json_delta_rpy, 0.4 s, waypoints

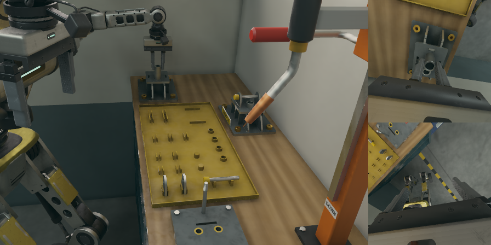R 349 -257 395, 0 0 -100, 0 -100 0, 110. L 223 620 121, 0 0 -100, -92 -40 0, 27. Base. Camera 683 -681 653, -22 84 -50, 96 27 4

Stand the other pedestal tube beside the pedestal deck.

{"right": {"position": {"x": 0.1, "y": 0.0, "z": 0.2}}, "left": {"position": {"x": 0.0, "y": 0.0, "z": -9.1}, "rotation": {"roll": 0.1, "pitch": 0.0, "yaw": 0.0}, "grip": 0.16}, "base": {"forward": -0.1, "left": 0.0, "turn_left": 0.0}}
